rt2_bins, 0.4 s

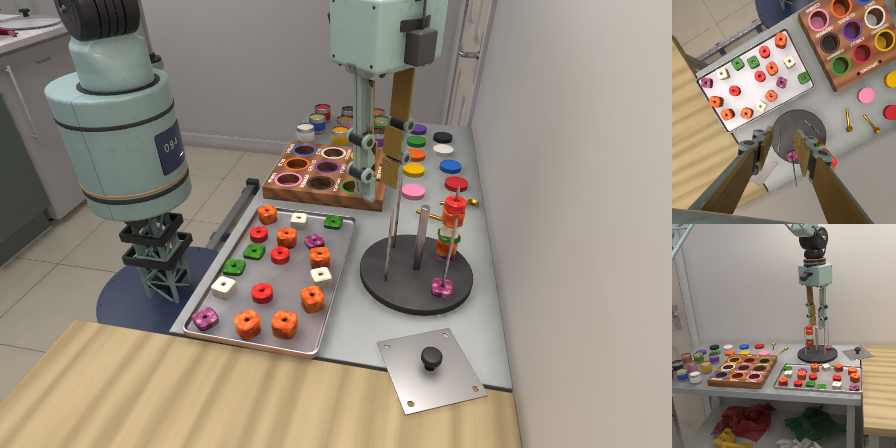R 734 -434 1053, 1 -1 -100, 61 79 0, 42. Camera 768 -981 1365, -14 79 -59, 98 18 1

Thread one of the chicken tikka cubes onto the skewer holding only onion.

0 78 142 106 129 129 71 194
